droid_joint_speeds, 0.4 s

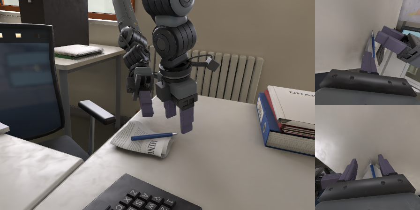R joints 75 6 -120 56 -39 7 -72, 572 -15 47, 12 26 -96, 63 -77 -14, 62. L joints 49 35 -103 81 4 5 -36, 486 19 42, 36 -77 -52, 22 -47 86, 0. Torso joints 469. Base. Camera 599 -557 291, -14 92 -36, 98 18 7

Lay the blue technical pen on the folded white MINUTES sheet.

[0.14, 0.10, 0.01, 0.25, -0.09, -0.07, 0.00, 0.13, 0.00, 0.00, 0.00, 0.00, 0.00, 0.00, 0.00, 1.00, 0.000, 0.000, 0.000, 0.000]
